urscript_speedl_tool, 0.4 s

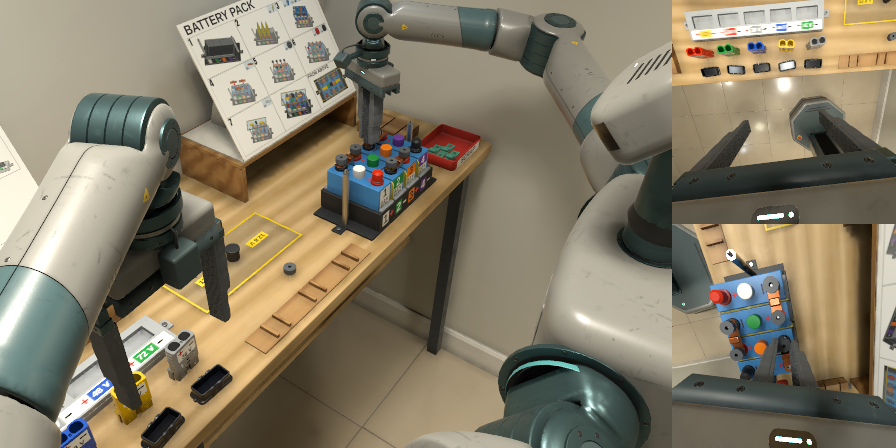R 75 669 1165, 0 100 0, -56 0 83, 22. L -169 511 431, 0 100 0, 53 0 85, 128. Base. Camera 803, 0 62 79, 100 0 0

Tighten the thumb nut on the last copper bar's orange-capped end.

speedl(in_tool([0.000, 0.000, 0.000, 0.00, 0.00, 0.00]), a=5) # right
rq_move(189) # right
speedl(in_tool([0.000, 0.000, 0.000, 0.00, 0.00, 0.00]), a=5) # left
rq_move(0) # left
set_base([0.000, 0.000, 0.000])
